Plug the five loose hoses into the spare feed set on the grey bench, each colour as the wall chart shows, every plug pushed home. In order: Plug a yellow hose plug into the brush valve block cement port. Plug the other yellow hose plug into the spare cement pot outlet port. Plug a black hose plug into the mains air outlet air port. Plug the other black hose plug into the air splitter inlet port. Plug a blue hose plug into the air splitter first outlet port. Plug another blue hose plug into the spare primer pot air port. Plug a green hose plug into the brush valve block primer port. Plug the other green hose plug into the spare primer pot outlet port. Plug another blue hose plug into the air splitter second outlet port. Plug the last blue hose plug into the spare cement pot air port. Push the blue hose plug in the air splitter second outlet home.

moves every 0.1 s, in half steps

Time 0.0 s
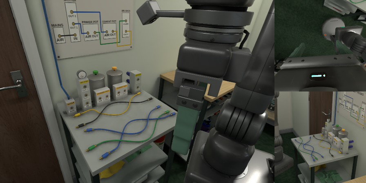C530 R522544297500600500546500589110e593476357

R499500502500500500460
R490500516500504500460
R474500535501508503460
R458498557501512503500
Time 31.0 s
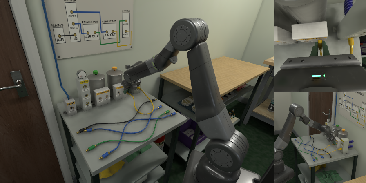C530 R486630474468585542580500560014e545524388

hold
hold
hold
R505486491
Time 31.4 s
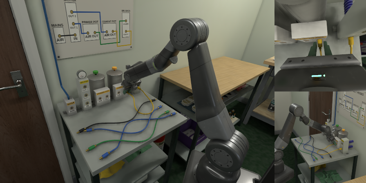C530 R486630474469585542580500560024e545524388

R511468481500498500500
R513452469500490500500
R507446456498478499500
R498450446499468497500
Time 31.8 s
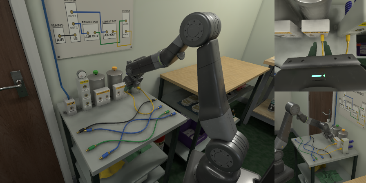C530 R488621466465586538573500568024e551519382

R486460440499464497500
R474472437499464497511
R465482437498464499500
R461490437498462499500
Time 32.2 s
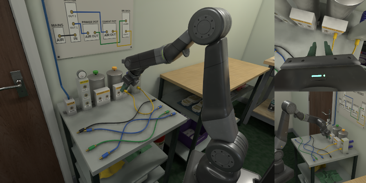C530 R482616453457586527552500585035e555516376

R459492436499462497500
R458494438499462497500
R456496439499464497500
R455498441499464497500
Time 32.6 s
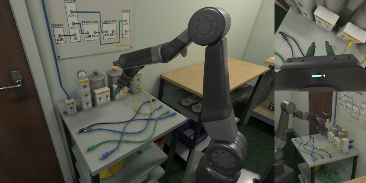C530 R473615440453587514527499596035e554515373

R456500439499462497500
R455498441498462499500
R456498439499462497500
R457498442499464497500
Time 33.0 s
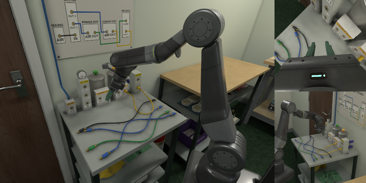C530 R463615428453588500499500600035e550516372

R456500439499464497500
R455498441501464498500
R455498441501462498500
R458500440501462498500
